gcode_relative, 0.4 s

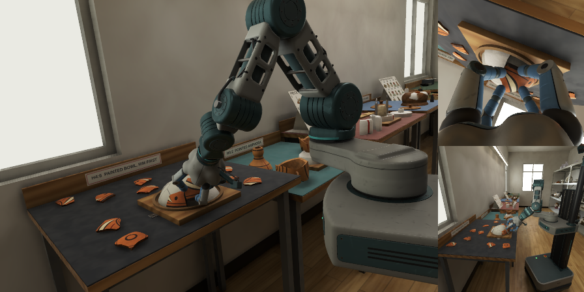R 535 -2 76, 56 -44 -70, 73 66 16, 44, tips 0 -26 155, 31 0 156, 0 37 157, -31 0 155. Base. Camera 83 678 371, 47 -86 -22, -89 -45 -11

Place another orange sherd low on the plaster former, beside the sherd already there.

G91 G1 X3.6 Y-3.4 Z-12.5 A-0.4 B0.5 C-0.6 S29.6
